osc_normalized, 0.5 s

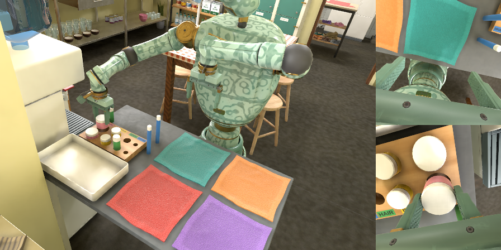R 487 -422 82, 0 0 -100, -1 -100 0, 53. L 348 -14 277, 0 0 -100, 0 -100 0, 110. Base. Camera 1213 346 816, -74 -35 -58, -49 86 11

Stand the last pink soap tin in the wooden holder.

[0.004, -0.001, -0.044, 0.000, 0.000, 0.000, 0.10, 0.000, 0.000, 0.000, 0.000, 0.000, 0.000, -1.00, 0.000, 0.000, 0.000]
